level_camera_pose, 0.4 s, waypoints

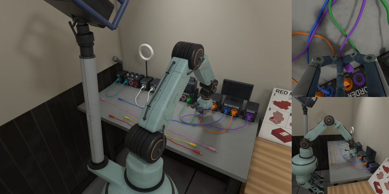R 331 757 945, 3 98 17, 9 -18 98, 0, tips 0 0 131, 11 8 131, -9 5 131. Base. Camera 786, -2 54 84, 100 4 0
R583689486503598517509482598000t500500500i500500500m500500500 B500500500

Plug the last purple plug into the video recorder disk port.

R585689490504598518508482598000t500511491i486490489m513493489
